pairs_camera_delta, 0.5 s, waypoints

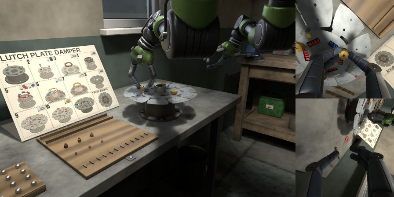R 296 -173 1092, -83 56 0, -40 -60 -69, 26, tips 0 -23 146, 12 21 147, -12 21 147. L -19 -50 876, 1 95 32, -98 -5 17, 14, tips 0 16 145, 12 -15 147, -12 -15 146. Base. Camera 347, -1 -95 -32

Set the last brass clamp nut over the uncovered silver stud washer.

R: position x=+0 y=+0 z=+0 rotation rx=+0.2 ry=+0.0 rz=+0.0 grip=-1 thumb thumb_x=+0 thumb_y=+0 thumb_z=+0 index index_x=+0 index_y=+0 index_z=+0 middle middle_x=+0 middle_y=-1 middle_z=-1 | L: position x=+1 y=+8 z=+4 rotation rx=+0.2 ry=+16.9 rz=+5.6 grip=-13 thumb thumb_x=+0 thumb_y=-11 thumb_z=-4 index index_x=+0 index_y=+11 index_z=-5 middle middle_x=+0 middle_y=+9 middle_z=-3
